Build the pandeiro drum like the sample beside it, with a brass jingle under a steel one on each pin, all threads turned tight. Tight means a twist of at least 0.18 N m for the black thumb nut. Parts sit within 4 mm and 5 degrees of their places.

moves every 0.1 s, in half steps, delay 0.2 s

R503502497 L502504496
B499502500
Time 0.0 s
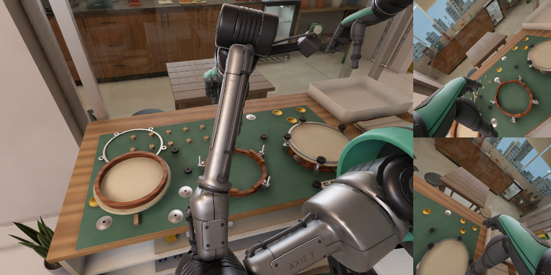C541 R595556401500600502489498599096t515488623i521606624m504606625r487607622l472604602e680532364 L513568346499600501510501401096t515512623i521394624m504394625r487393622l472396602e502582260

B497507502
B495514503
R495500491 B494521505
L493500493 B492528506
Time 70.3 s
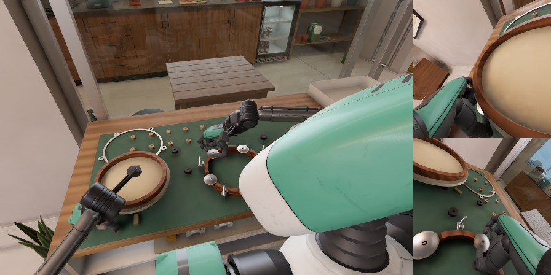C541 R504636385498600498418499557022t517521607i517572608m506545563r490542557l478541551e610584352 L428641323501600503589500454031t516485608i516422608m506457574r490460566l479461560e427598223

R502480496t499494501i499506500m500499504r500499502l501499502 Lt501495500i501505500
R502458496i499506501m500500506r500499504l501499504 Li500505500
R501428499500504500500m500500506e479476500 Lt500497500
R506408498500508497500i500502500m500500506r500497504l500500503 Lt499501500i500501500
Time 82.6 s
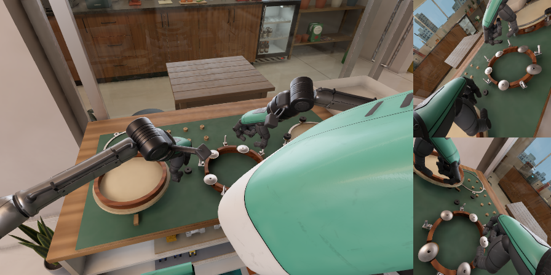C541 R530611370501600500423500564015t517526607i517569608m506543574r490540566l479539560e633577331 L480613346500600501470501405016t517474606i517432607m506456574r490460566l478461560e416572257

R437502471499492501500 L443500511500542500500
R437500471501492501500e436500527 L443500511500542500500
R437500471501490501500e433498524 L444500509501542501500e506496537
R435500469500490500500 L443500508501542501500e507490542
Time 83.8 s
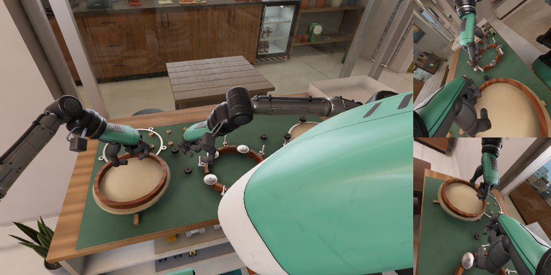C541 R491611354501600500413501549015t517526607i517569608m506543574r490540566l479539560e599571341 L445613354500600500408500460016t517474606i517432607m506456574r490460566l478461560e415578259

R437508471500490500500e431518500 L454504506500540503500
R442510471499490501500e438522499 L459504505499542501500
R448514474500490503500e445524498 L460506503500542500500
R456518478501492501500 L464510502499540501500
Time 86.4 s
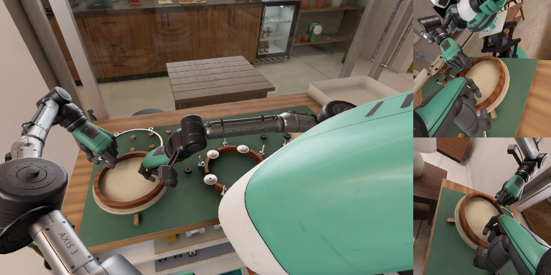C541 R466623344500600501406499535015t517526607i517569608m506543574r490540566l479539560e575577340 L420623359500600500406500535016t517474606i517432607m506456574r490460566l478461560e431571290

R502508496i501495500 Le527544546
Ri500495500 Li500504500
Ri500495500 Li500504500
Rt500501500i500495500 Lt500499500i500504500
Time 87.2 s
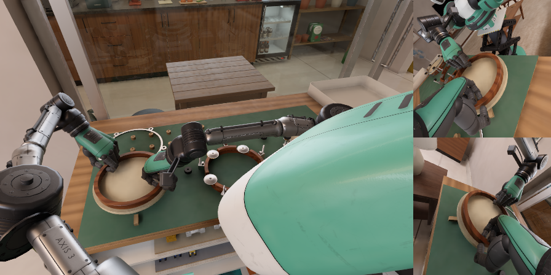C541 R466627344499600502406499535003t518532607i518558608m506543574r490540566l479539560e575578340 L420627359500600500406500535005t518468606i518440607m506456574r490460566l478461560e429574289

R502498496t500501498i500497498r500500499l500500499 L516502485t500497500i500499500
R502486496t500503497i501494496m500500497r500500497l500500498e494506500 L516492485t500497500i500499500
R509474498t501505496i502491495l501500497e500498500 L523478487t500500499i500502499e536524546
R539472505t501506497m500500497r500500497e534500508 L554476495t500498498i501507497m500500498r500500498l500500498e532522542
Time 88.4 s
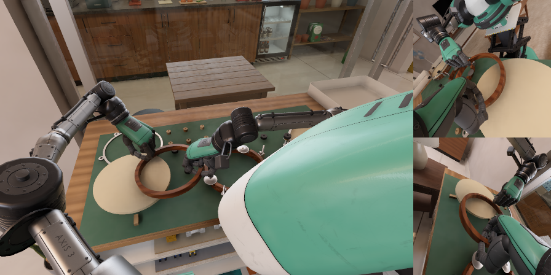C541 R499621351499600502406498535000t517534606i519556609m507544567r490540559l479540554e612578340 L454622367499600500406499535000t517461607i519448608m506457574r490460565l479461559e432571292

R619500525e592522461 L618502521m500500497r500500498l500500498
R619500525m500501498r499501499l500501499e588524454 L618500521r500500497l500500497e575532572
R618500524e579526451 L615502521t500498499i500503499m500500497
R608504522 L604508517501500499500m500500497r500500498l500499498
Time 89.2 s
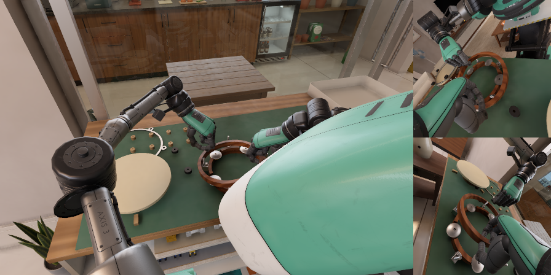C541 R541622361499600502406498535001t517535606i519556609m507545563r490542556l478542551e646585322 L496623377499600500406499535000t517460606i519449608m506456569r490460562l478460556e447574306

L498514494t500499499
hold
hold
Rt502506497
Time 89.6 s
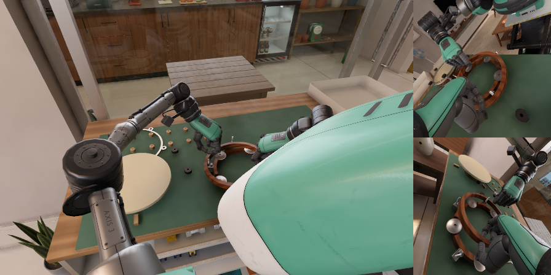C541 R545628362500600502406499535001t517534606i520555609m506545563r490543556l478542551e648587320 L499628378500600500406499535000t517460606i519449608m506456568r490459561l478460555e449576308

hold
hold
L497500497
hold
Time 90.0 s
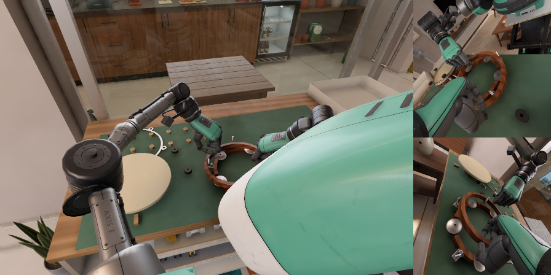C541 R545628362500600502406499535001t518534606i520555609m507545563r490543556l478542551e648587320 L499628378500600500406499535000t517461606i519449608m506456568r490459561l478460555e449576308

hold
hold
L500502492t500500499i500500499l501500501
Lt500505500i499493500m500500502r500500502l500500502
L499504493500504500500t500511500i498486500m500499504r499500503
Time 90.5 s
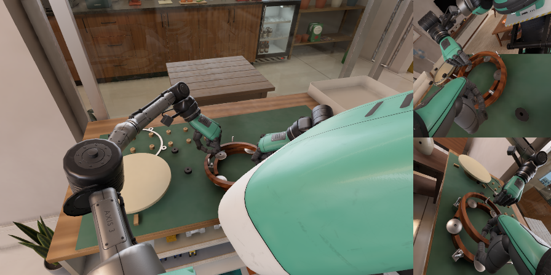C541 R545628362500600502406499535001t518534606i520555609m507545563r490543556l478542551e648587320 L499628378500600501406499535000t517461606i519449608m506456568r490459561l479460555e449576308

L500504492500508500500t500512502i498485501l500500502
R500500497 L500506492500508500500m500500502r500500502l500500502
L500504492t500504500m500500502r500500502
Lm500501502l500500501
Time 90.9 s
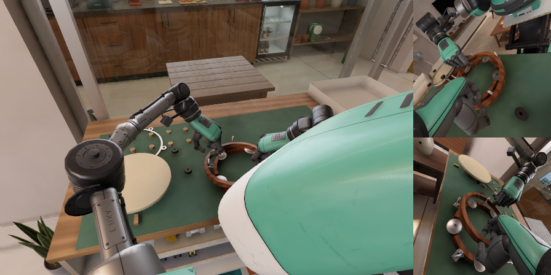C541 R545628362500600502406499535001t518534606i520555609m506545563r490543556l478542551e648587320 L499628378500600500408500538011t517471607i517435608m506456572r490459564l478460557e449577308

L499504493r500501501
L499512493i500500499r500501501l501501501
L499522493
L500526494
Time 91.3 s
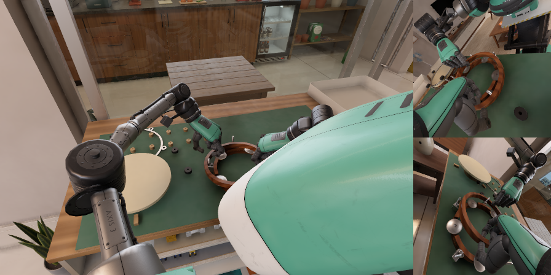C541 R545628362500600502406499535001t518534606i520555609m507545563r490543556l478542551e648587320 L498630377500600500408500539014t517474606i517433608m506457574r490460566l478460559e449577308

L502524493t500497500i500503500
L502516493t500495500i500505500e540520526
hold
Li500505500
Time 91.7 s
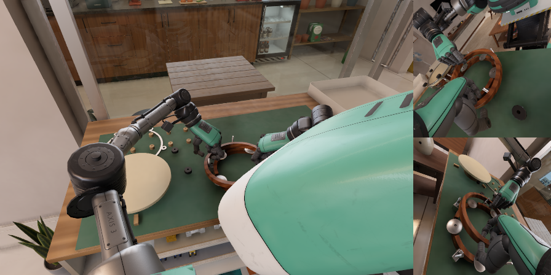C541 R545628362500600502406499535001t518534606i520555609m507545563r490543556l478542551e648587320 L499634377500600500408500539011t517471607i517435608m507457574r490460566l479461559e449579308

L499502493t500498500i500505500
Li500505500
Rt502506498i501490493 Lt501498500i501505500
R500500497 Lt500497500i500500499
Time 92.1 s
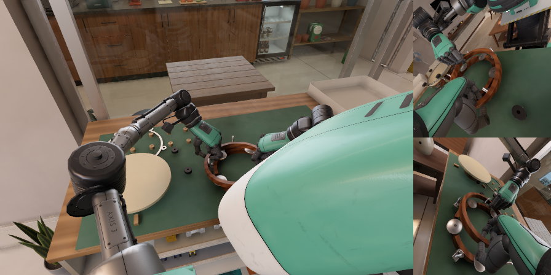C541 R545628362500600502406499535001t518534606i520555609m507545563r490543556l478542551e648587320 L499634377500600500408500539005t517468607i518440608m507457574r490460566l479461559e449579308

Lt500496500
hold
Lt500497500
hold
Lt500502499
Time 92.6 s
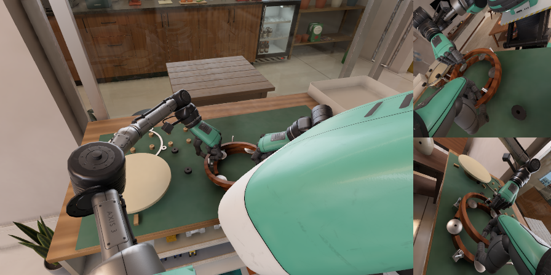C541 R544628362500600502406499535001t518534607i519555609m507545563r490543556l478542551e648587320 L499634377500600500408500539002t517464606i518439608m507457574r490460566l479461559e449579308

Lt501499497i501504498m500500499r500500499l500500499
Lt501494495i501508496m500500497r500500497l500500497
Lt501491495i502510495l501500497
Lm500500497r500500497
Lm500500497r500500497l501499498
R500498497 L498496494m500500497l501499498
R499496496 L496490496m500500497r500500497l500500498
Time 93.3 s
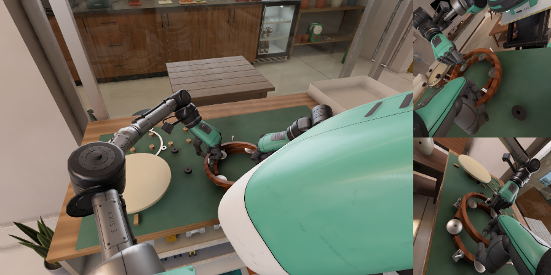C541 R544628362500600502406499535001t518534607i519555609m507545563r490543556l478542551e648587320 L499634377500600500408500539000t518463605i518440607m507457571r490460563l479461556e449579308

R497492497 L496480496i502510495m500500497r500500497l500500498
R499486496 L498474494
R502482496 L498468494499500501500m500500497r500499497l500499498
R502482496 L499468493
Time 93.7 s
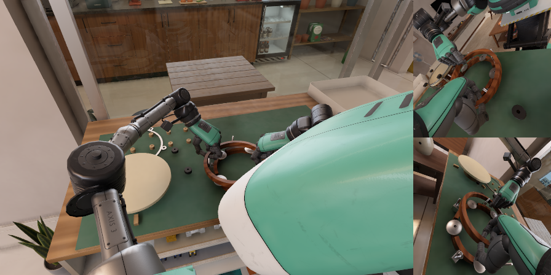C541 R544627362500600502406499535001t518534607i519555609m507545563r490543556l478542551e647586320 L498631378500600500408500539000t518463605i519441607m507456567r490460559l479460553e449578308

R502482496 L500468492
R502482496 L500470492m500499498r500499499l500499499
R509486498 L509476492
R524492497 L523488493
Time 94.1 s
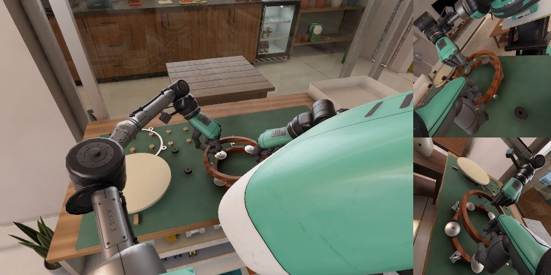C541 R544623362500600502406499535001t518534607i519555608m507545563r490543556l478542551e647586320 L498626378500600500408500539000t518462604i519441607m507456564r490459557l479459552e450576308

R537498499 L537498494t501493497r499499499
R541500498 L543502494
R533508498 L533508492
R517518495 L517518493
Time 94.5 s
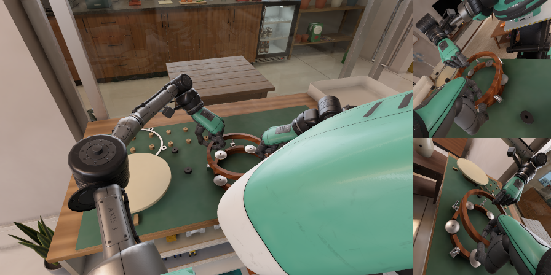C541 R549621362500600502406499535002t518533607i519555608m507545563r490543556l478542551e651586316 L503622378500600500408500539000t518462604i519441608m507455563r490458556l478459551e453575310

R504526496e488504516 L505528493
R500528497 L499532493
R500522497 L499524493
R502512496 L499510493
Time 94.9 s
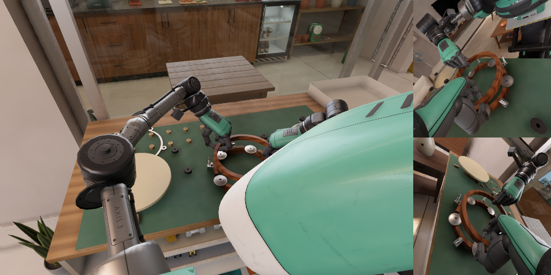C541 R552625362500600502406499535002t518533607i519555608m507545563r490543556l478542551e652587314 L506626378500600499408500539000t518462605i519441607m507455563r490458556l478459551e454577311

R502504496
L499502493t501492497i501511494r500499500
hold
hold
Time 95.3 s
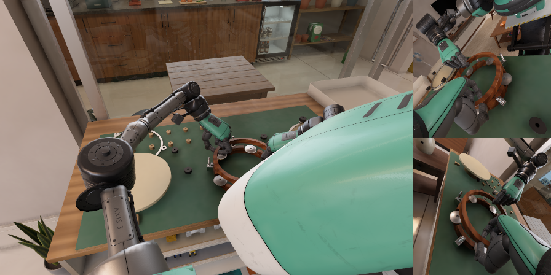C541 R552627362500600502406499535002t518533607i519555608m507545563r490543556l478542551e652587314 L506628378500600500408500539000t518462605i519441607m507455563r490458556l478459551e453578311

R503508497503500500500 L502508493506500500500
R504518496506500500500 L505516493507500499500
R504522496506500500500 L503520492
R502520496 L502520493503498500500
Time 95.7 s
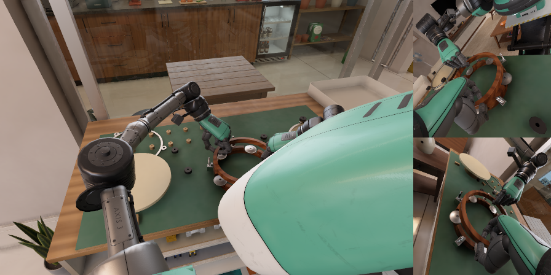C541 R552629363500600503406499535002t519533607i519555608m507545563r490543556l478542551e653588314 L506629378500600502408499539000t518462606i518441608m507455563r490457556l478459551e452578310

R500518497 L500520494
R500518497t500506497i501493496 L500518494t501494497i501508495
Rt500502499i500498499 L500510494t500498499i500503499
Rt500499500i500501500 Lt500501500i500499500
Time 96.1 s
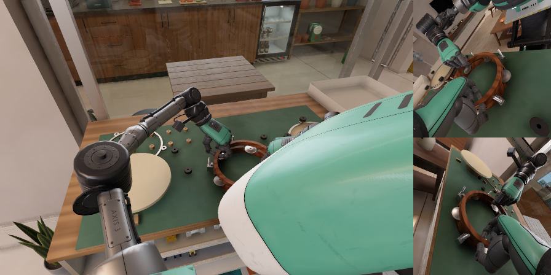C541 R552633363500600505406498535002t519533607i519555608m507545563r490543556l478542551e653589313 L506633378500600503408499538000t518463606i518441608m507455563r490457556l478459551e451580310

Rt500498500i500501500 Lt500501500i500498500
Rt501498500i500502500 Lt500502500i500497500
Rt501497500i500503500 Lt501503501i500497500
R500498497t500495500i499507500m500499502r500499501l500499501 L500498494t501502500
R500490494t498490499i498512499m500499505r500499502l500500503 L500482494500498500500t500507501i499493500m500501503r500501502l500501501
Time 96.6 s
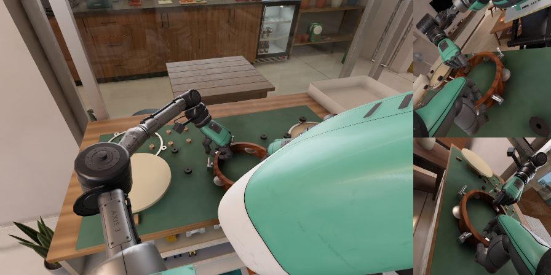C541 R552634363500600505406498535005t519531608i519556608m507545563r490543556l478542551e653589313 L507634378500600503408499538003t517465606i518439608m507455563r490457556l478459551e451580310

R500480494t499500499i499504499m500500506r500498506l501498505 L499464493499494499500t498513500i498489500m500501507r500503503l501503503
R502472496500504500500t499497499i500506499m500500506r500499504l500499503 L496446493497482497500t497515502i498485500m500502507r500502506l501502505
R500466497499508501500t499494500i499508500m500500506r500497504l501498505 L489440491496470496500t497516508i498483509m500500506r500501504l500501503e506486500
R495458497496512504500t497487504i498514502m500499505r500499505 L468448485495462494500t498516514i498483517m500500505r500500503l500500502
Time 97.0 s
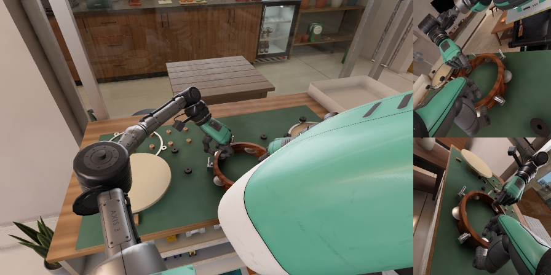C541 R552631362500600505406498535015t518525607i517565608m507545568r490541560l478540555e653588313 L506629378501600502407500536017t517475606i517430608m507457567r490460559l478461553e450578309

R489452497494516505500t497485511i498516510 L449462479493460495500t500518515i499483515r500500502l500500502
R475462496494518505500t498485515i498517517l500500502 L442480477493460495500t501521510i500486507r500500502
R462474496494518505500t501484513i499514514 L446488478493460495500t502515504r500500502l501500502
R451488496495520507500t501482507i500515507r500500501 L447494480495460494500t500508501i500493500m500499501r500500502l501500502
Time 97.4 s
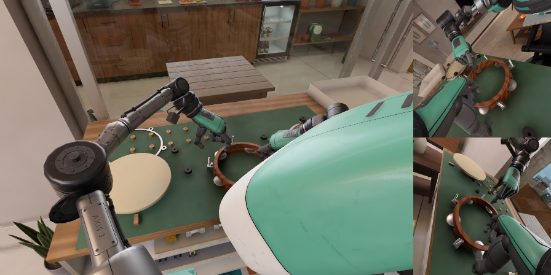C541 R551622362497600502410497544036t515511614i515582615m507544574r490540565l479539559e652586315 L500619375504600499401504511050t515496622i514406625m507457573r490460563l478461557e439574300

R442494495495520507500t502488502e449490556 L445496477495460494500t499503499r500500502e470508473
R438498494495520507500t500495500i501508499e441490557 L439498474493460495500l500500502
R437500495494520505500t499498499e439492557 L435498472493458495500r500500501l500500501
R438500494494520505500e436496554 L432500472492458494500t500501500
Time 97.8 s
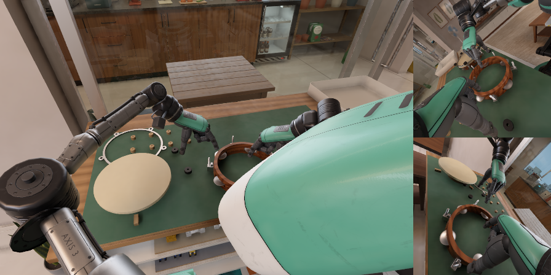C541 R542620362493600499416495554063t516493624i515600625m507544574r490540566l478539560e647585320 L491618372508600497401508486066t516508624i515398625m507456574r490460565l479461559e431574292

R437500492495520507500t499498500e435494550 L429502472493460493500
R438500494495520507500e436496546 L429502472495460494500
R438502494495518507500 L428500470493460495500
R438502494494518505500 L428502470493460495500
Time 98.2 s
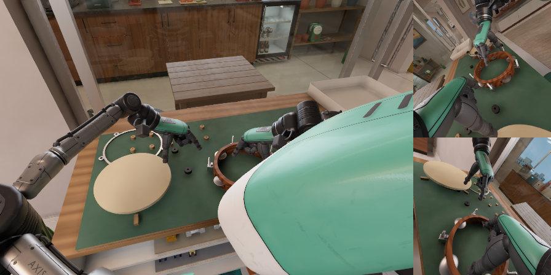C541 R529620361489599496425494565065t515491624i515600626m507544574r490540566l478539560e638582328 L477618367514599495410511458068t515510624i515397625m507456574r490460566l479461560e422575278

R437500495497520505500 L429500472493460495500
R435500493497520505500 L431500470493460495500
R437500492495520507500 L430500469492460494500
R437500492494520505500 L430500469492460494500
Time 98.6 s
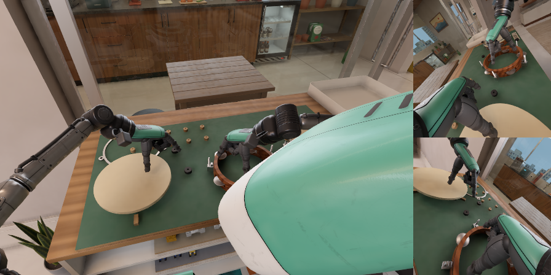C541 R516620361485599494434494575066t515491624i515600626m507544574r490540566l478539560e626580335 L463618362519598496426512434068t515509624i515397625m507456574r490460566l479461560e416578264

R438500494494520505500e425502524 L428500470493460495500
R438500494495518507500e427504520 L431500470493460495500
R438500494495518507500e428504516 L431500470493460495500
R438502494495520507500 L432502469493460495500
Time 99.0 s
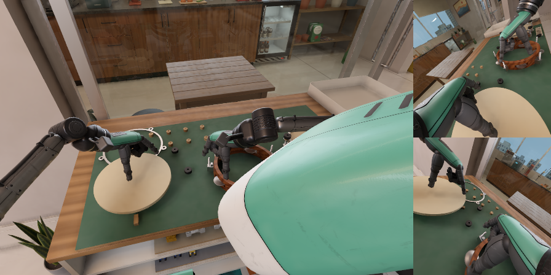C541 R501620360479598492447495585066t515491624i515600626m507544574r490540566l478539560e610578341 L447618356525597498451510414068t515509624i515397625m507456574r490460566l479461560e413584248

R435500493495520507500 L434500471493460495500
R437502492495520507500 L438502472495460494500
R438500494495520507500 L443502475495460494500
R441502494494520505500 L450504477493460495500
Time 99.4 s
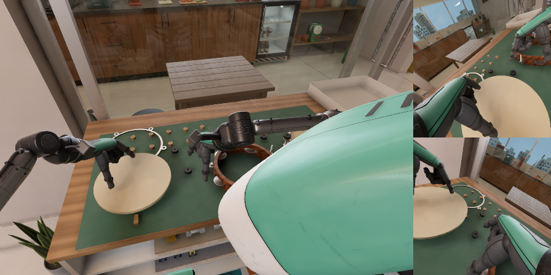C541 R490620359475596492457496590066t515491624i515600626m507544574r490540566l478539560e599578342 L435618351528596500474508404068t515509624i515397625m507456574r490460566l479461560e413587241

R445504493494518505500e434510498 L454506479493462495500
R455506495497516505500 L454508479493466495500
R466508495497514505500 L457512479496470496500
R476512494498512504500 L463516482496476496500
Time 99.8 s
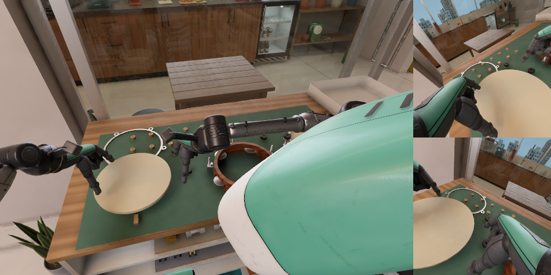C541 R476620358469595492471499596066t515491624i515600626m507544574r490540566l478539560e584578342 L423619347532595505505504400068t515509624i515397625m507456574r490460566l479461560e414592232

R485516495497508503500 L470522484497480497500
L482518489
hold
hold
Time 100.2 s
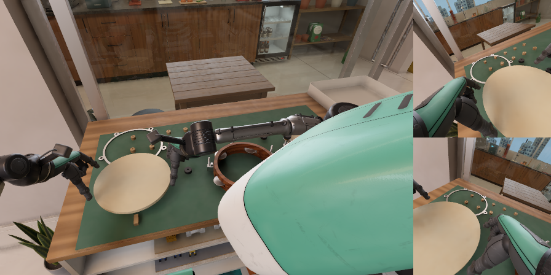C541 R471622358467594492478500598066t515491624i515600626m507544574r490540566l478539560e579579341 L415623344533594508522501402068t515509624i515397625m507456574r490460566l479461560e415594229

R502502496
hold
hold
hold
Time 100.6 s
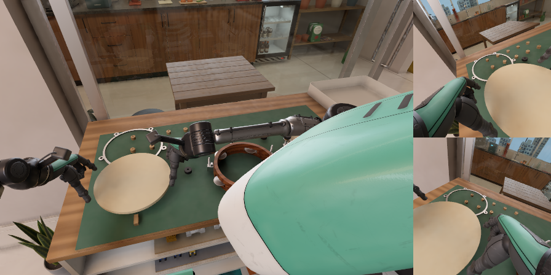C541 R471623358466594492478500598066t515491624i515600626m507544574r490540566l478539560e579579341 L415623344533594508522501402068t515509624i515397625m507456574r490460566l479461560e415594229

L504498496
hold
hold
hold
R502516493501500499500 L506514495499500499500
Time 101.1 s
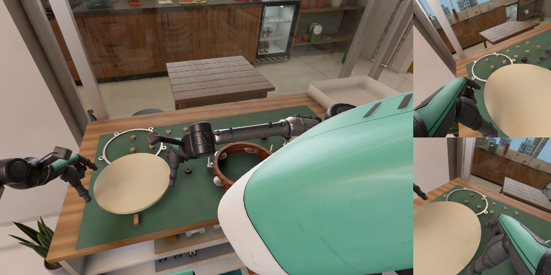C541 R471623358466594492478500598066t515491624i515600626m507544574r490540566l478539560e579579341 L416623344533594508522501402068t515509624i515397625m507456574r490460566l479461560e415594229

R500528492503500497500 L510526496
R495530491 L514526498499500499500
R488516492 L518516500
R483508493 L521506500
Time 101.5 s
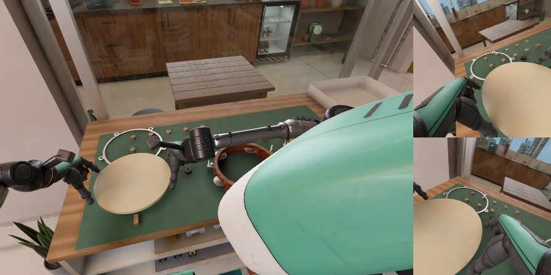C541 R471627358467594493478499598066t515491624i515600626m507544574r490540566l478539560e578581341 L417626344534594508522500402068t515509624i515397625m507456574r490460566l479461560e415594228

R482502492i500503499 L521502500
R486502491 Li502501501
Rt503501501i503503500 Lt504498501i504501501
Rt505501501i505503500 Lt506498501i505502501
